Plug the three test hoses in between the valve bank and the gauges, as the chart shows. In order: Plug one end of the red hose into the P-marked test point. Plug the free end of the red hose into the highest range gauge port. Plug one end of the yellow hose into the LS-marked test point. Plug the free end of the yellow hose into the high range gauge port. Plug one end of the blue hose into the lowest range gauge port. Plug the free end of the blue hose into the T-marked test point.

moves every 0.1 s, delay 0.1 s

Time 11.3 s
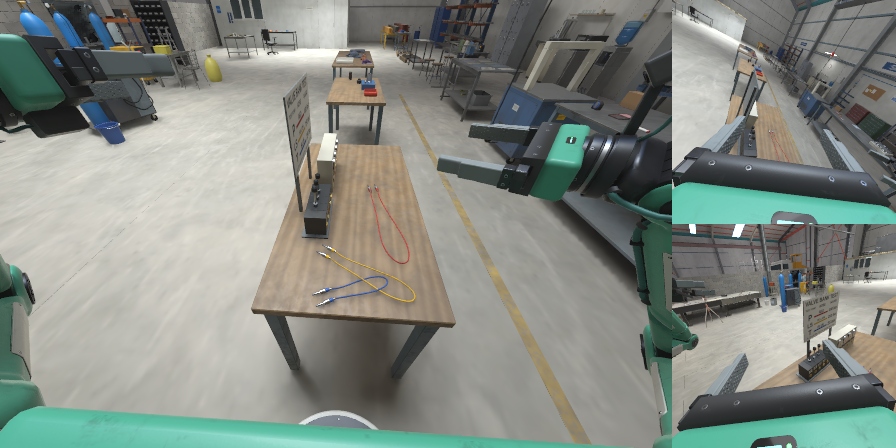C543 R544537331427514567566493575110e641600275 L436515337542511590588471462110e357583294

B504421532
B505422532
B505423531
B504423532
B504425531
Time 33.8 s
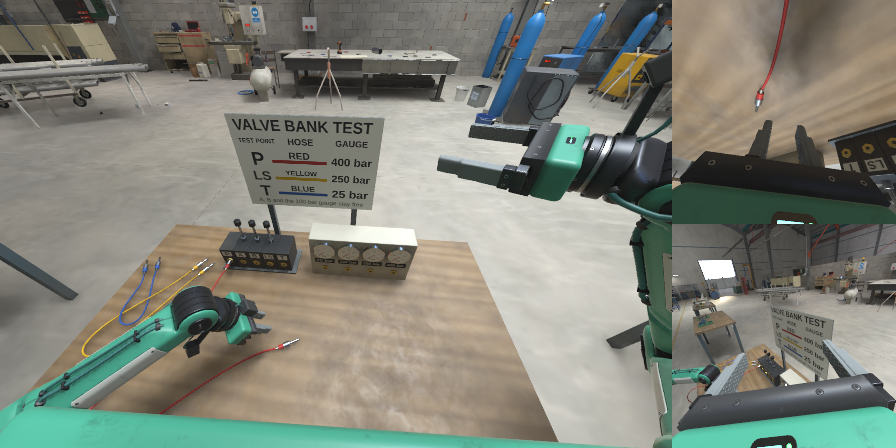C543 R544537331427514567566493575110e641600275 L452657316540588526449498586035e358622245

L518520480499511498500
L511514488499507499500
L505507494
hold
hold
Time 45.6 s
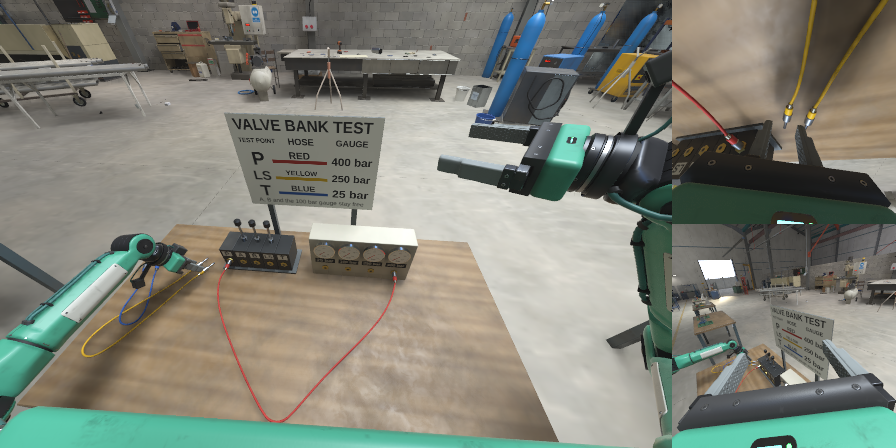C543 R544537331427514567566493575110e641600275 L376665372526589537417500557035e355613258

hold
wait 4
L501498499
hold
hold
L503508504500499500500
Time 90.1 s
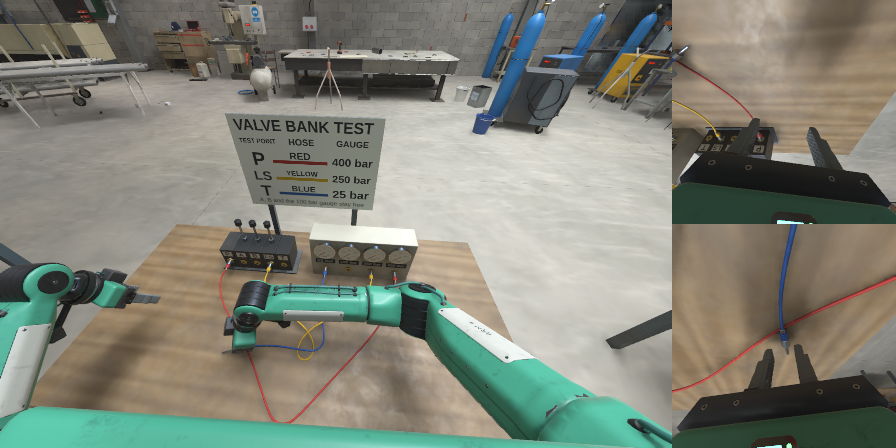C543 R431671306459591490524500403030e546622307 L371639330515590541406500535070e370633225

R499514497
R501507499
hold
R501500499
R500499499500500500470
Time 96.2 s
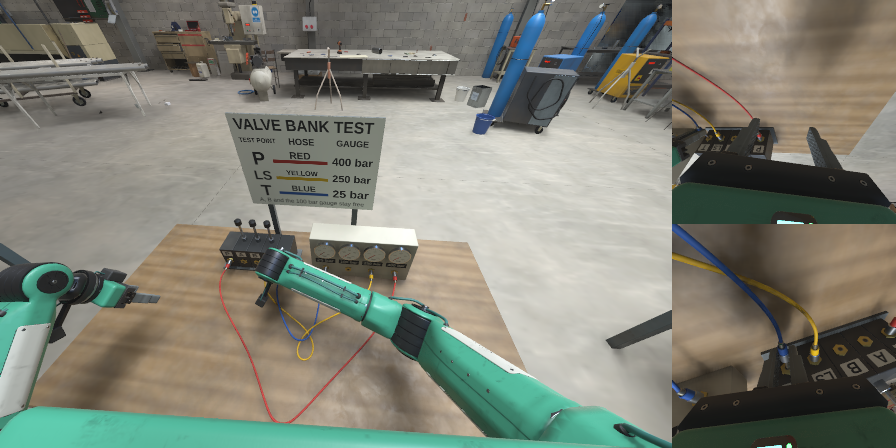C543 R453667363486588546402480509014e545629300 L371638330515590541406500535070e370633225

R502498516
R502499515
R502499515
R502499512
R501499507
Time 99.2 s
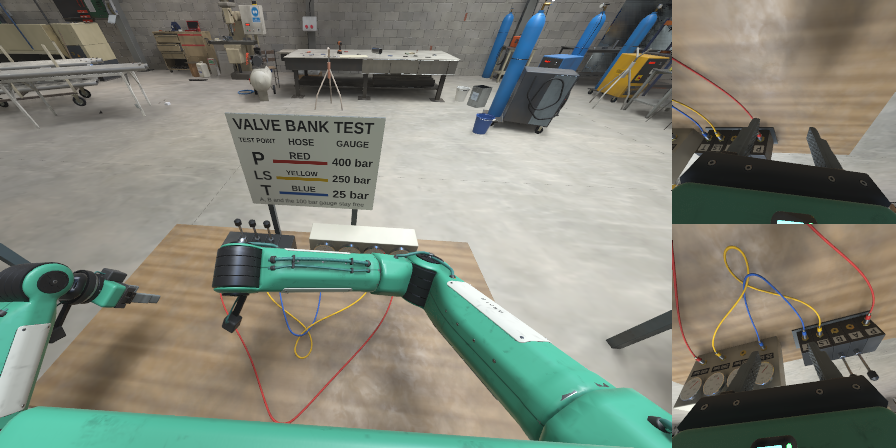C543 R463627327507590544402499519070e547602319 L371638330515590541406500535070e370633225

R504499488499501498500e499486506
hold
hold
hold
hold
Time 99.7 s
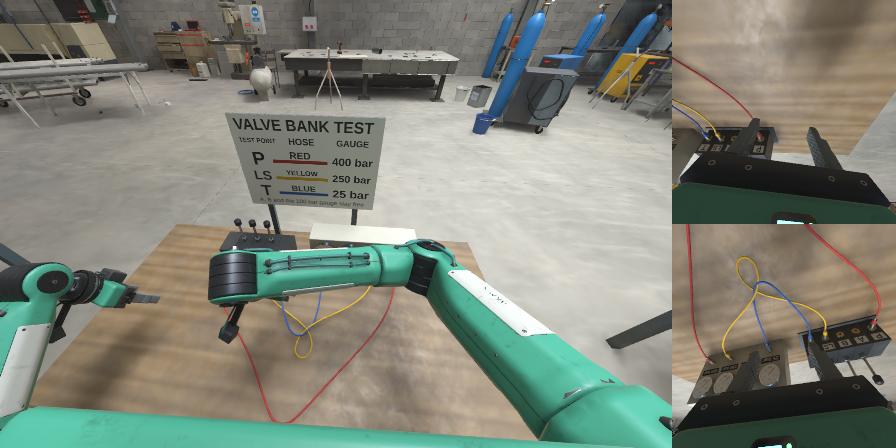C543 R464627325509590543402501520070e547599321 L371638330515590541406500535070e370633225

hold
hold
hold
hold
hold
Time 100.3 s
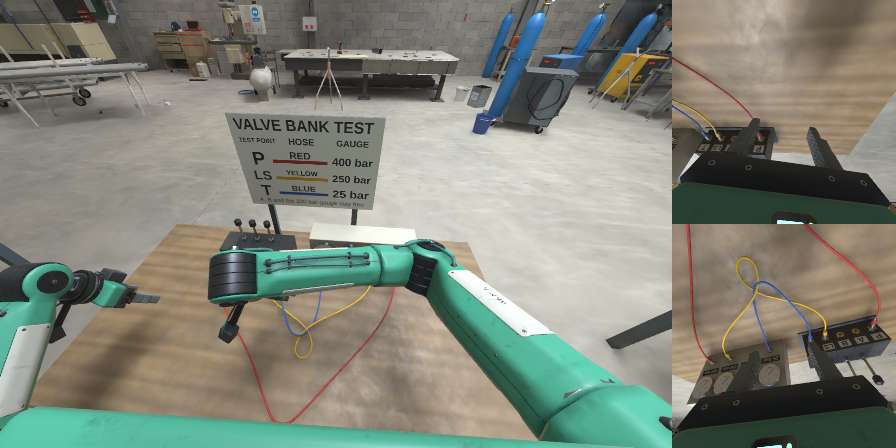C543 R464627325509590543402501520070e547599321 L371638330515590541406500535070e370633225

done
